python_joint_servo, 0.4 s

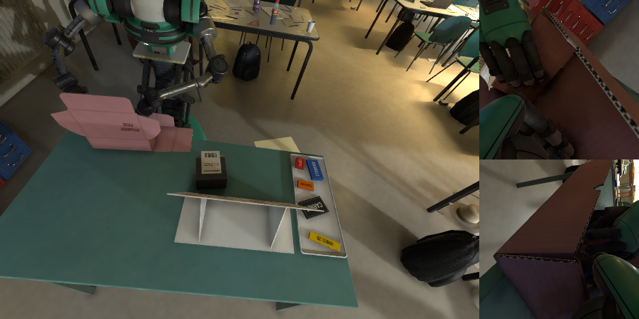R joints 46 45 -49 96 74 -47 -80, 577 -129 816, 62 1 -78, -10 99 -7, 30, tips 15 26 124, 21 73 126, 4 69 125, -13 70 122, -28 71 110. L joints 65 31 -69 83 75 -50 -45, 567 23 799, 26 2 -97, -13 99 -1, 0, tips 12 -42 123, 21 -48 125, 3 -51 126, -13 -51 121, -28 -53 109. Torso joints 231. Base. Camera 1220 447 1557, -62 6 -78, -7 99 13
right.servo_j([0.804, 0.785, -0.852, 1.670, 1.295, -0.817, -1.400])
right.gripper.move(0.030)
right.move_thumb(0.015, 0.026, 0.124)
right.move_index(0.021, 0.073, 0.126)
right.move_middle(0.004, 0.069, 0.125)
right.move_ring(-0.013, 0.070, 0.122)
right.move_little(-0.028, 0.071, 0.110)
left.servo_j([1.126, 0.536, -1.207, 1.449, 1.311, -0.880, -0.784])
left.gripper.move(0.000)
left.move_thumb(0.012, -0.042, 0.123)
left.move_index(0.021, -0.048, 0.125)
left.move_middle(0.003, -0.051, 0.126)
left.move_ring(-0.013, -0.051, 0.121)
left.move_little(-0.028, -0.053, 0.109)
torso.move(0.231)
base.move(0.000, 0.000, 0.000)

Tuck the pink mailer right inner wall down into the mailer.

right.servo_j([0.782, 0.795, -0.841, 1.663, 1.320, -0.785, -1.442])
right.gripper.move(0.021)
right.move_thumb(0.016, 0.033, 0.123)
right.move_index(0.021, 0.066, 0.125)
right.move_middle(0.004, 0.067, 0.125)
right.move_ring(-0.013, 0.065, 0.122)
right.move_little(-0.028, 0.066, 0.110)
left.servo_j([1.118, 0.533, -1.215, 1.437, 1.309, -0.880, -0.792])
left.move_thumb(0.014, -0.045, 0.123)
left.move_index(0.022, -0.050, 0.126)
left.move_middle(0.004, -0.050, 0.125)
left.move_ring(-0.013, -0.051, 0.122)
